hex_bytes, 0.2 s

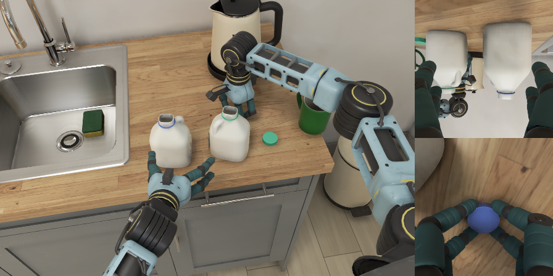R 52 768 695, 0 100 0, -51 0 86, 14, tips 20 -15 130, 19 16 130, -19 14 130, -19 -14 130. L -86 677 462, 14 43 89, -99 0 16, 112, tips 19 66 131, 19 -66 131, -19 -66 131, -19 66 131. Camera 782, -3 78 62, 100 4 0

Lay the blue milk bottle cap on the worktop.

801800800800800800FFF8007F47FF80080F8018008037F38007F77FE7DF60A8608CC77585700D800800800800800800800800800800800800
